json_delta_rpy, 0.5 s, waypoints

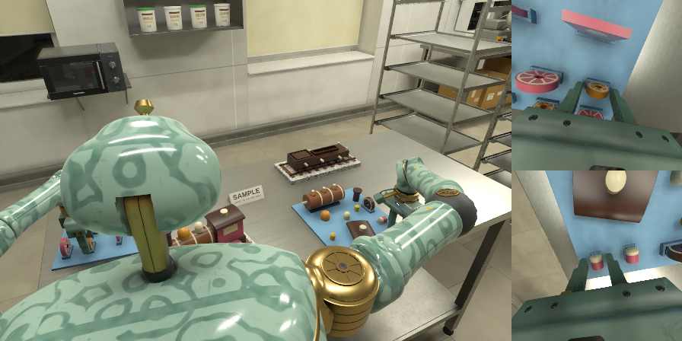R 452 -657 26, -1 0 -100, 98 17 -1, 34. L 634 268 34, -1 0 -100, -100 -3 1, 51. Base. Camera -196 -49 719, 83 -20 -52, -25 -97 -1

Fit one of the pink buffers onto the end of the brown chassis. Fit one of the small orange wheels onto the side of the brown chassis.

{"right": {"position": {"x": 0.0, "y": -0.4, "z": -0.9}, "rotation": {"roll": 0.1, "pitch": -0.5, "yaw": 0.0}, "grip": 0.14}, "left": {"position": {"x": -0.5, "y": -0.1, "z": -1.8}, "rotation": {"roll": 0.1, "pitch": -0.5, "yaw": 0.0}, "grip": 0.29}, "base": {"forward": 0.2, "left": 0.2, "turn_left": 0.0}}
